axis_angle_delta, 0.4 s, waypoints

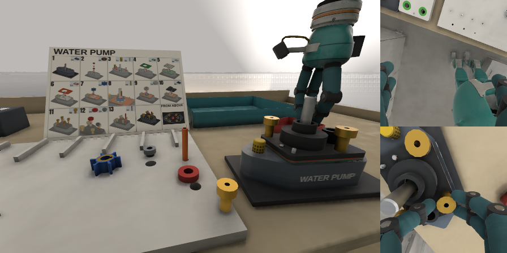R 343 -394 110, -1 0 -100, 73 -68 0, 22, tips 0 -20 146, 12 18 147, -12 20 147. L 344 275 398, 0 0 -100, 0 -100 0, 126, tips 0 75 145, 12 -74 147, -12 -74 147. Base. Head -29 18. Camera 190 -45 186, 83 -45 -31, -48 -88 0

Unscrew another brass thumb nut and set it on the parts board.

right position: -0.1 -0.1 0.0; rotation: 0.00 0.01 1.00 34.0; gripper: 0.2; thumb: 0.0 1.3 -0.5; index: 0.0 -1.1 -0.4; middle: 0.0 -1.1 -0.4
left position: 0.0 0.0 0.0
base: 0.0 0.0 0.0
head: 0.2 -0.1
